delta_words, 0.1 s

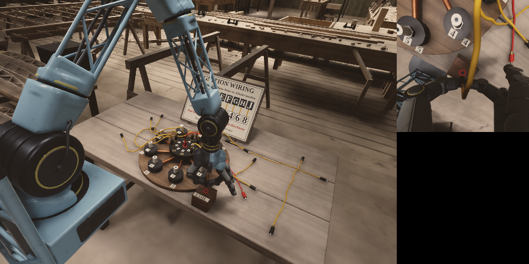R 73 658 619, 1 100 1, 100 -1 -3, 7, tips 0 -17 157, 30 98 175, 0 13 160, -30 100 174. Base. Camera 1621, 3 56 83, 100 -6 0

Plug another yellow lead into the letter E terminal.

R left 2 up 25 away 5 cw 2 close 7t500515491i500498501m500473482r500498501 B500500500
